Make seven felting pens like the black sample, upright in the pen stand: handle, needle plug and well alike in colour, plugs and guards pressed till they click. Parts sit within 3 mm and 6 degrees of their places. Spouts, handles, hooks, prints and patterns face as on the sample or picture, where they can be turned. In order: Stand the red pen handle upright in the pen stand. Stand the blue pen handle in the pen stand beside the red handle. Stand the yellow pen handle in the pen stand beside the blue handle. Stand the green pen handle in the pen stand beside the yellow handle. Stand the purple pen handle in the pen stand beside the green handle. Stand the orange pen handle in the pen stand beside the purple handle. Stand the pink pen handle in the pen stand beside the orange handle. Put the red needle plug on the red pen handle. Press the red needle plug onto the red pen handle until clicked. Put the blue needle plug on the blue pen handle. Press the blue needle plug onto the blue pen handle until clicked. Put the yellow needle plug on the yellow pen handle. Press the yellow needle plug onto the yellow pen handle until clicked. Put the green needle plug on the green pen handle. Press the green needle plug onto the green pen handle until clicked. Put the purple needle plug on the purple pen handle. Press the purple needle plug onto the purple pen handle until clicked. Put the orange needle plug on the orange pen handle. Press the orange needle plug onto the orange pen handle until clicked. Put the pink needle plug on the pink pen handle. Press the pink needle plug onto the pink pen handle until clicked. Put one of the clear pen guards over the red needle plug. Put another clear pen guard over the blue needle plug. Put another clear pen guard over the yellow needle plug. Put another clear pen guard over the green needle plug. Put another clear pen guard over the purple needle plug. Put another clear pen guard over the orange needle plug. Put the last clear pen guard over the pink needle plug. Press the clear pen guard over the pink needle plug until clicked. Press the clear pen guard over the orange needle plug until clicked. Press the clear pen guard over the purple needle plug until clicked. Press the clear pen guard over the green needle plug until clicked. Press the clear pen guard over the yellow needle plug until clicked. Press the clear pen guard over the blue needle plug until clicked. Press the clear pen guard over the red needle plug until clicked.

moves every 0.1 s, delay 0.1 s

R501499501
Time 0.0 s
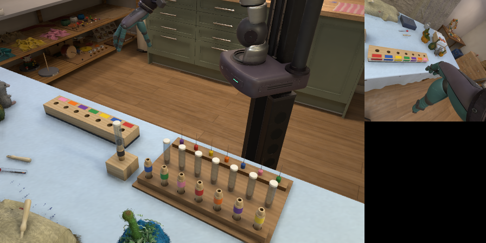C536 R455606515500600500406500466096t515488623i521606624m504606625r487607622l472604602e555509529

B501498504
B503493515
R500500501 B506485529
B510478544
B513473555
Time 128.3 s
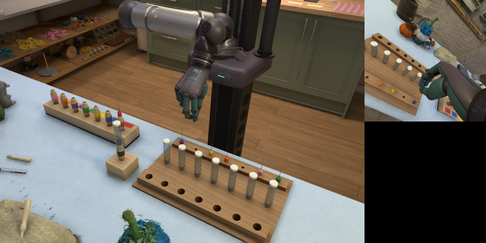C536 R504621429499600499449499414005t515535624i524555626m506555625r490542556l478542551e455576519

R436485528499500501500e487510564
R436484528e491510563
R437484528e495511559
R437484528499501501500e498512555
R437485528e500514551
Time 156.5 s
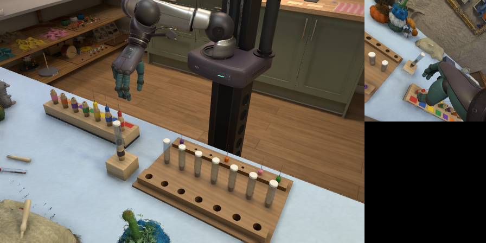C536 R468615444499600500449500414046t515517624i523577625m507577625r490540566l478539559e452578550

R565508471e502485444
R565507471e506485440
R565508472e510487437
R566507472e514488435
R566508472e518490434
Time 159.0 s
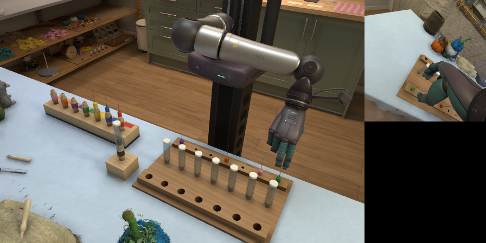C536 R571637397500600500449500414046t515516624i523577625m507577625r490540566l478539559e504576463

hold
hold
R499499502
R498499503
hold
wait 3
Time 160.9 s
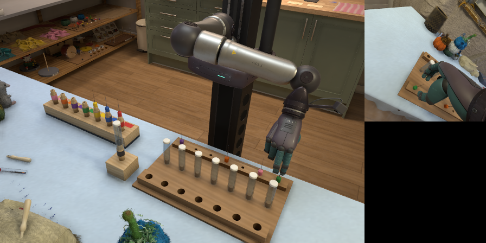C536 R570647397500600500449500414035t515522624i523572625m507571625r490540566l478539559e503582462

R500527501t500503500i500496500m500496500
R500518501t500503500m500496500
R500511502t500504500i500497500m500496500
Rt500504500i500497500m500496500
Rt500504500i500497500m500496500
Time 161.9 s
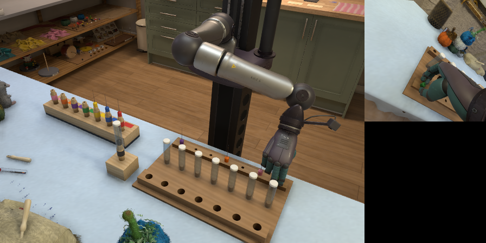C536 R570656397500600500449500414013t515532624i523561625m507559625r490540566l478539559e504586461

R500488501t500504500i500496500m500496500
R499483502t500499500i500496500m499500500
R497473503i500496500e495489504
R493463505i500495500m500501500e491484507
R481454510t500502500i500500499m500499500e480478514
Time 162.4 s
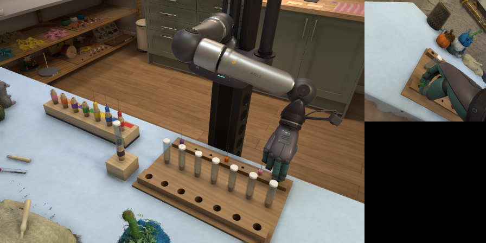C536 R570650397500600500449500414010t515532625i524556625m506557625r490540566l478539559e503582462

R469450516t501508498i500499499m500497499r500500499e471473521
R456454522t501510497r500500497l501500497e460475529
R448461526t501507498e454477536
R443469529t500507498i499496498m500497498r500500497e451481542
R439475530t500507498i498494498m500496498r500500497l501501498e450485547
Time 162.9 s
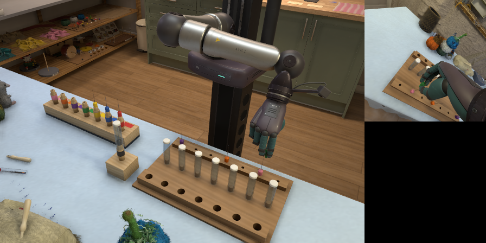C536 R557633403500600500449500414006t515535624i524557625m506556625r490540564l479539557e491573471

R438481532t501509497m500495497l501501498e451489551
R436486532m500495498r500500497l501501498e453493555
R436488532t501510497l500500498e455496559
R435489532r500501497l500500498e458499562
R436489532499500500500i499494498l500500498e462501565
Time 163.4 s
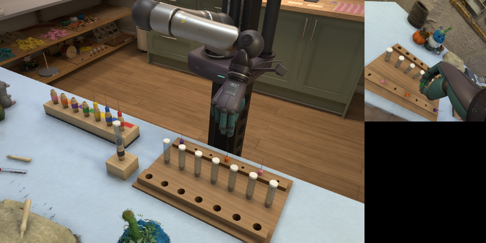C536 R528625416500600500449500414006t515535624i523556625m506555625r490540560l479540554e467569497

R436490532r500501498l500501498e467503567
R436491533t501511497r500501498e472505569
R436490532500500501500e476508569
R435490532i499494498r500501499l500501499e481510569
R435490532499500501500e486511569
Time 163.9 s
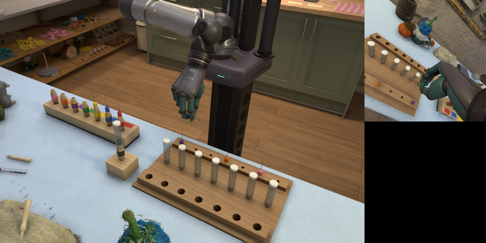C536 R504622428500600499449499414005t515535624i524556625m506555625r490542557l478541552e457570520

R435490532t501512496m499495497r500501499e490513568
R436490532i498493497e495513564
R436490532e498516560
R436490532m500495498e502514555
R436490531499500501500e504516551
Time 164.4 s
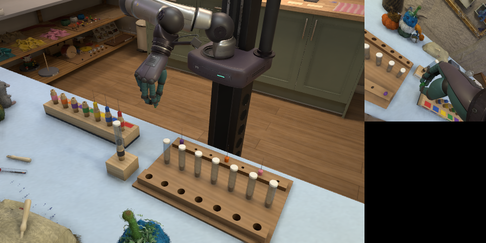C536 R475617442499600498449498414005t515536624i523556625m506555624r490543556l478542551e453577552

R436490532e506515547
R436490531e506517541
R436491532e507515536
R436492531e507514531
R436494531e507513527
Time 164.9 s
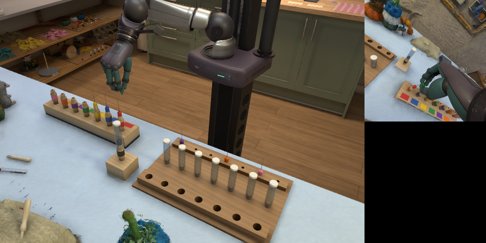C536 R448614454499600497449497414005t515536624i523556625m506555625r490543556l478542551e455583568

R436498531499501501500e506516522
R438505531e505519519
R443516529e503523513
R451525525
R466532517
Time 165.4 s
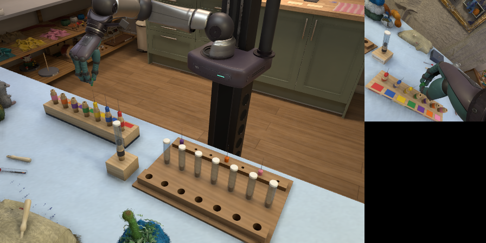C536 R422615466498600496449496414005t515536624i523556625m506555625r490543556l478542551e457591576

R480533511
R492528505500499500500
R498521502
R500514500
R501509500e501509500
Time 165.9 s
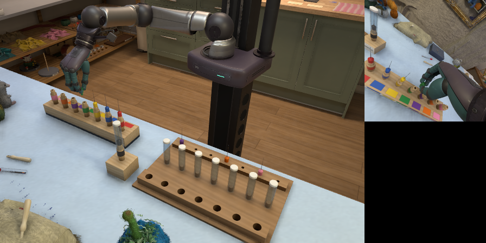C536 R414627470499600496449496414005t515536624i523556625m506555625r490543556l478542551e458596578

hold
hold
hold
hold
hold
hold
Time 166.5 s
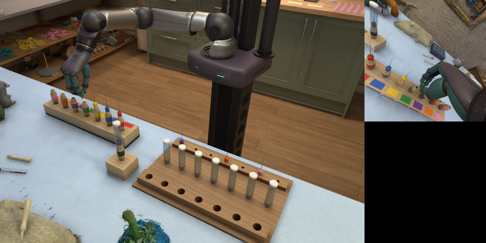C536 R414629470498600496449496414005t515536624i523556625m506555625r490543556l478542551e458598578

R503500499
hold
hold
R502499500
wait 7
R502502501499500500500
R502505502498500499500
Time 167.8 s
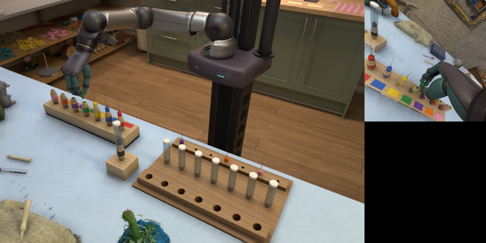C536 R415629469499600496449496414005t515536624i523556625m506555625r490543556l478542551e458598578

R502506502
R501506502498500498500
R501505501
R501506500
R502507500
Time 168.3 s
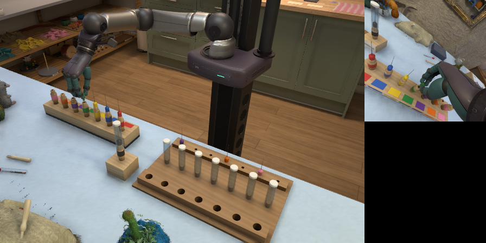C536 R415631470500600494449495414005t515536624i523556625m506555625r490543556l478542551e458600579

R502508500
R502507500
R501506500
R501504500
hold
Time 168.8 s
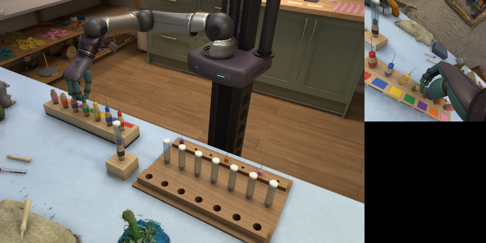C536 R415635470501600494449495414005t515536624i523556625m506555625r490543556l478542551e458602579

hold
hold
Rt500509497i499495498m500496498
R501498500t500503499i500498499m500499499
Rt500499500i500501500m500501500
Rt500497500i500503500m500503500
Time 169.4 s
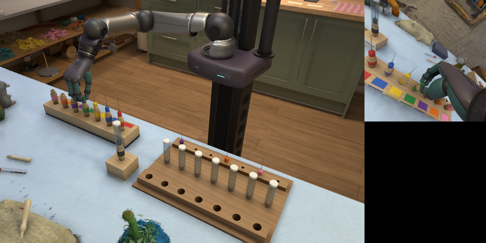C536 R415635470501600494449495414006t515535624i524556625m506556625r490543556l478542551e458602579

R502496500503500500500t500496500i500504500m500504500e497496494
R502494500506500501500e495490490
R502493499506500501500t500499500i500503500m500504500r500499502l500499501
R501494500r500499504l500498504
Rl501497504
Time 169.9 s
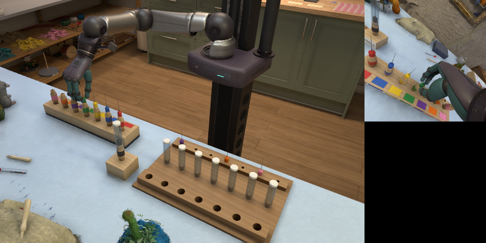C536 R415634470500600499449499414015t515531624i524561625m506561625r490542557l478541551e457599577

Rt500500501i500501501m500501501r500499506l501499505
hold
Rt500499500r499500503l500500503
R502499500r500500502
Rr500500502l500500502
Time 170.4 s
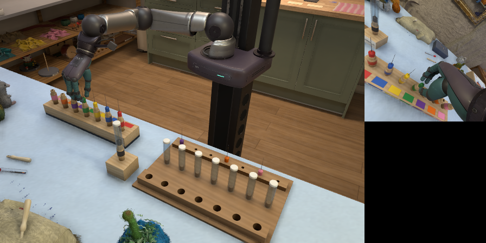C536 R415633470500600500449500414017t515531624i524563626m506563625r490541564l478539558e457599577

Rt500505500i500494500m500495500r500499502
hold
Rt500505500i500493500m500494500
Rt500505500i500493500m500494500
Rt500505500i500493500m500494500
R501499500t500500499i500498499m500494500
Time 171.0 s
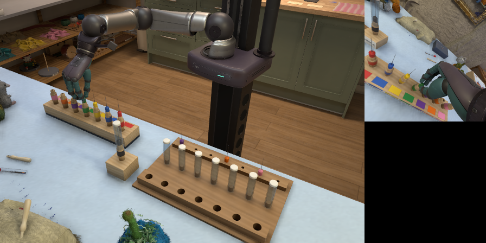C536 R415633470500600500449500414004t515536625i524555627m506555626r490540566l478539559e457599577

Rt501508498i499495498m500497498
Rt501509496i499497498r500501498l501500498
Rt501512497i500497499m500497498r500500497
Ri500499500m500495498r500500497l500500498
Rr500501498l500500498
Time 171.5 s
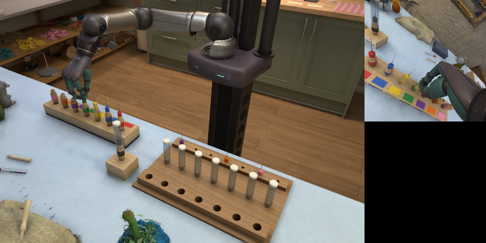C536 R415633470500600500449500414000t514537624i523548625m507554626r490540564l479539557e457598576

R501501501i500501500m499494497
R501502501
R502504501
R502507501
R502511500
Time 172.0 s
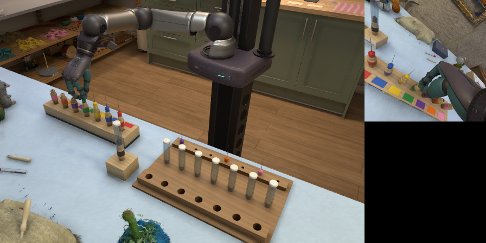C536 R415633470500600499449499414000t514538624i523549625m506554626r490541562l479540556e457599577

R501514500
R501517500
R501518501i499498499m500495498r500500499
hold
R501515501
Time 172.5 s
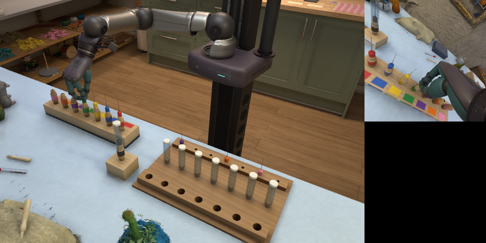C536 R415634470499600498449498414000t514537624i523548625m506554625r490541562l479540556e457599577

R501510501
R501507501e500504500
R500505500e500503500
R500504500e500502500
Re500501500
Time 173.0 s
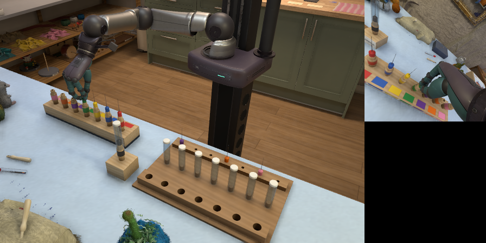C536 R415634470499600499449499414000t514537624i523547625m506554626r490541561l479539556e457599577

hold
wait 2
Rt502506498m500496498
R501504501t501502499m500499499
R502503501t500499500i500501501m500501500
Rt500497500i500504501m500504500
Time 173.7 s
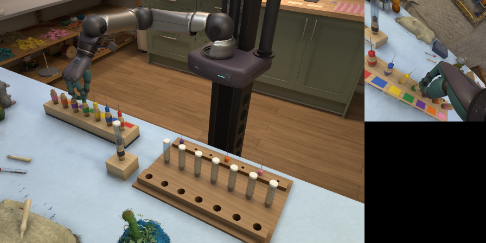C536 R415634470500600499449499414000t513536624i523547624m506554625r490541561l479539556e457598577

Rt500496500i501506501m500506500
R501501500t501483500i500524500m500518500r500500502l500500502
R501494500t502474499i501532499m500524499
R501484500t502484500i499526498m500518500r500500502l500499502e499494498
R503469500t501495500i500510500m500507500r500500502l500500502
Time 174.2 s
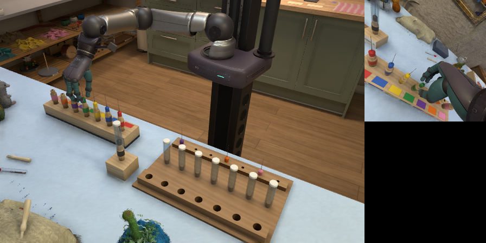C536 R415633470500600500449500414043t514517624i523574625m506575625r490541563l478539557e457598577

R507458499i500500501m500499500r500500502e498478494
R519454494t500503500i501497501e498476493
R533457488r500499501l501500501e499475494
R549467482r500499501e499477493
R559478479e499478491
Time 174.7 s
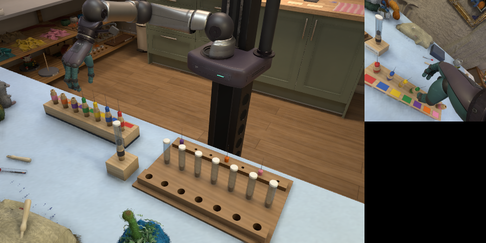C536 R421617467500600500449500414046t515517624i524577625m506577625r490541565l479539559e457588575

R565489477e498482489
R567497476e497484485
R568503476e496485481
R568507476e495485477
R568509476e494486472
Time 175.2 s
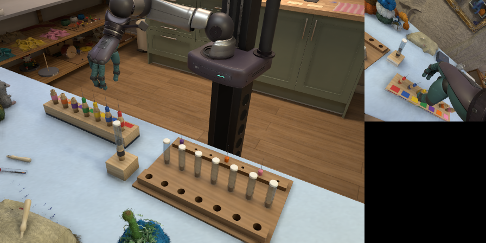C536 R448614458500600500449500414045t515517624i524577625m506577625r490540566l479539560e456581569

R568510476e493487467
R567511476e494485461
R567512476e495485454
R567514477e496486450
R566517477e497489446
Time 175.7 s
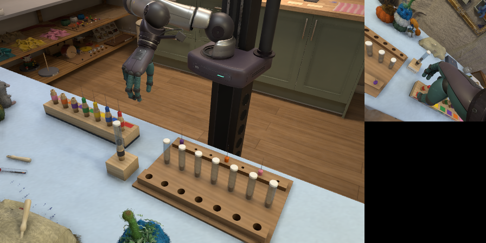C536 R475619448500600500449500414045t515517624i524577625m506577625r490540566l479539560e453575552

R562522478e499492444
R557527480e501496444
R543530485e502502453
R529531491e501508466
R515526496
